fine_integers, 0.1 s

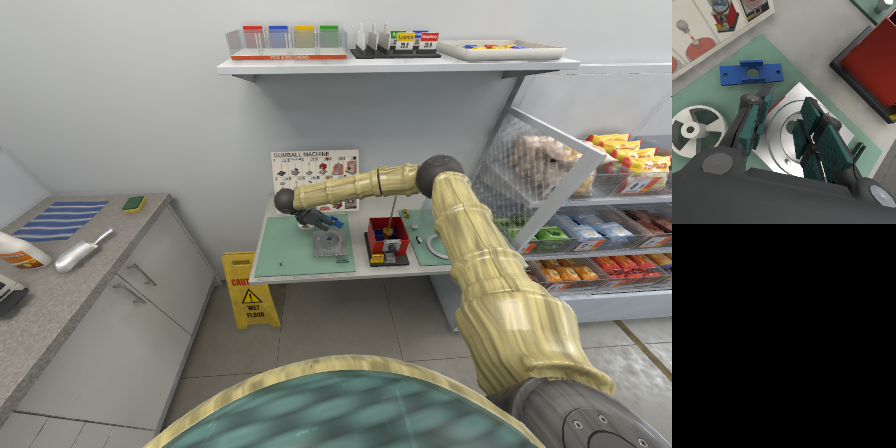R 816 -139 99, 22 -59 -78, -94 -35 0, 36. Base. Head -14 44. Camera 131 -22 760, 70 -17 -70, -24 -97 0
81617,-13865,9946,21722,-15151,7688,3563,0,0,0,-2422,7682

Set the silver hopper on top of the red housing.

81524,-13714,9981,21727,-15143,7692,3564,3,0,5,-2419,7682
